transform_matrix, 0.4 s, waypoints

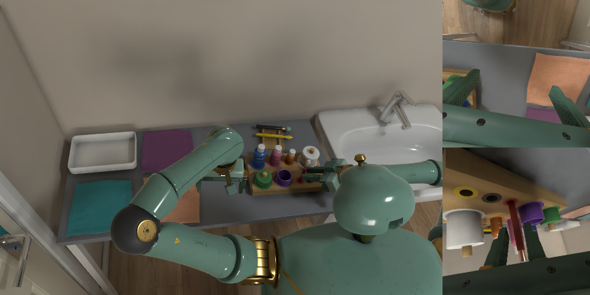R 480 9 90, 43 66 -62, -83 56 2, 25. L 360 313 181, 0 0 -100, 0 100 0, 110. Base. Camera -127 361 996, 61 -5 -79, -1 -100 6
right matrix: -0.354 -0.829 0.433 0.480 -0.504 0.559 0.658 0.009 -0.788 0.015 -0.616 0.090; gripper: 0.025
left matrix: -1.000 -0.002 0.000 0.360 -0.002 1.000 0.000 0.313 0.000 0.000 -1.000 0.181; gripper: 0.110
base: 0.000 0.000 0.000

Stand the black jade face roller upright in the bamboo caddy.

right matrix: -0.369 -0.821 0.435 0.466 -0.495 0.570 0.656 -0.021 -0.786 0.027 -0.617 0.122
left matrix: -1.000 -0.002 0.001 0.360 -0.002 1.000 0.000 0.313 -0.001 0.000 -1.000 0.181
